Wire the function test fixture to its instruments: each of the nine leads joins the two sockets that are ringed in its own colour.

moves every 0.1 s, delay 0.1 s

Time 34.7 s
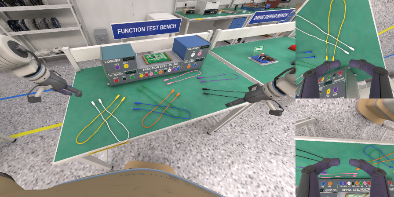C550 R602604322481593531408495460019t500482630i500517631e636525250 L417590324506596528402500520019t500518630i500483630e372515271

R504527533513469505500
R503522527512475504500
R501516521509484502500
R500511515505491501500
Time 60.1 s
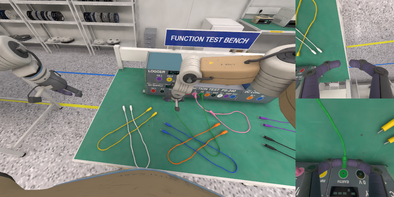C550 R538626344504593538401500510006t500488629i500511630e579539294 L418590324506596528402500520019t500518630i500483630e373515271

R501499498t500508495i500487492
hold
hold
hold
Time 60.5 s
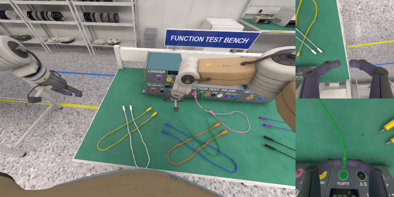C550 R538627344504592538401500511006t500488629i500511630e578540295 L418590324506596528402500520019t500518630i500483630e373515271

hold
R502499499
hold
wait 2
R502497506498499501500
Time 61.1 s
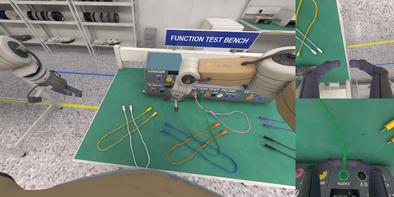C550 R538627344504592538401500511006t500488629i500511630e578540295 L418590324506596528402500520019t500518630i500483630e373515271

R503495514497498501500
R503496517
R503499516
R502501513500500500500
